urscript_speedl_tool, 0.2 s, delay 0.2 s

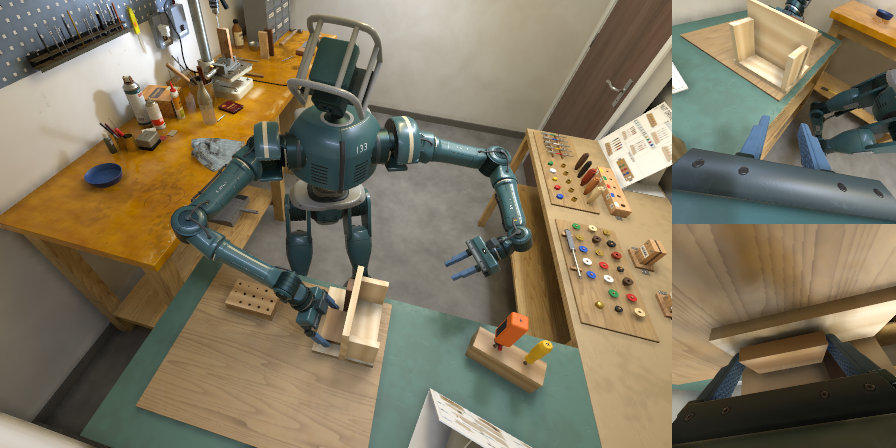R 31 931 440, 59 80 -14, 23 0 97, 110. L 398 819 572, -81 57 -16, -19 0 98, 40. Base. Camera 978, 4 74 67, 100 -5 0

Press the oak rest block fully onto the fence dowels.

speedl(in_tool([-0.057, 0.002, -0.026, 0.00, 0.00, 0.00]), a=5) # right
rq_move(0) # right
speedl(in_tool([0.000, 0.000, 0.000, 0.00, 0.00, 0.00]), a=5) # left
rq_move(162) # left
set_base([0.000, 0.000, 0.00])
